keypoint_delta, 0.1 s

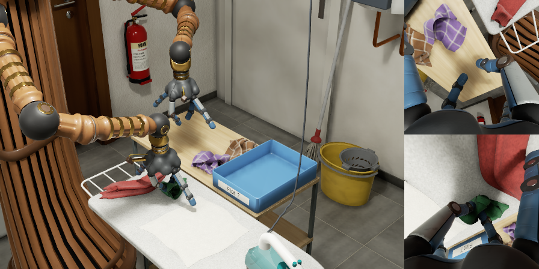R -158 1205 1629, 3 99 11, 64 -10 76, 6, tips 0 0 176, 132 0 169, 1 27 176, -132 0 169. L -96 1086 1923, 0 100 0, -63 0 -78, 34, tips 0 27 179, 146 0 157, 0 -27 179, -146 0 158. Base. Camera 2124, -1 52 86, 100 2 0

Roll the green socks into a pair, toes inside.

R512481515487499484478505475t500519486i494500503m500472484r506500503 L500500500497500497502500504i500500500m500500500r500500500 B500500500
